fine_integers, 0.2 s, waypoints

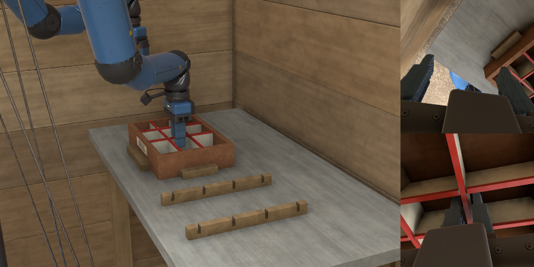R 486 -85 53, 0 0 -100, -50 -87 0, 18. L 604 199 216, 0 0 -100, 0 -100 0, 94. Base. Camera -614 -1040 601, 74 59 -34, 62 -79 -2
48642,-8464,5341,-30323,8071,-10,1751,60423,19944,21614,-31414,15,10,9400,0,0,0

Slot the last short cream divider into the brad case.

46199,-9287,12671,-30421,8208,70,3353,60407,19953,21629,-31413,15,3,9400,-37,-5,-1
